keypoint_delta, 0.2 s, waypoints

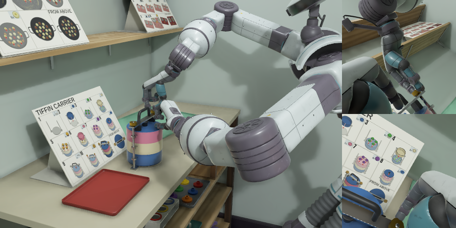R -65 438 1497, 0 100 -3, -86 1 50, 9, tips 19 38 153, 24 79 155, 9 55 88. L -48 454 1391, -52 55 65, 19 82 -54, 3, tips 21 -41 153, 24 -75 155, 9 -54 93. Base. Camera 635, 0 29 96, 100 -1 0

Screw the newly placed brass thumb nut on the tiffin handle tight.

R500500496483501502512500507t504512498i501491497m500500497 L499506500503514491497488509t502517502i499500500m499500500 B500500500
